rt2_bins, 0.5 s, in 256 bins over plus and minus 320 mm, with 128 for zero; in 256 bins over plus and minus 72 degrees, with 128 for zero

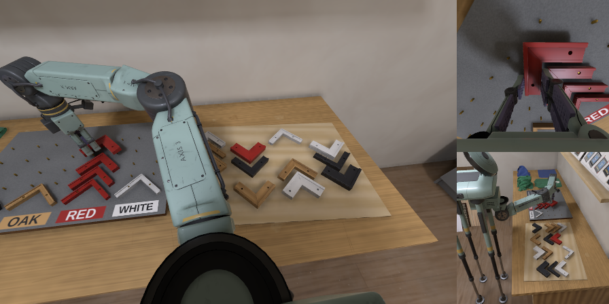R 709 404 67, 0 0 -100, -73 -69 0, 29. Base. Head -8 50. Camera 232 -11 525, 64 -9 -77, -14 -99 0

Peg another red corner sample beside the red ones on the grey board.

0 128 128 126 128 128 128 210 128 128 128 128 128
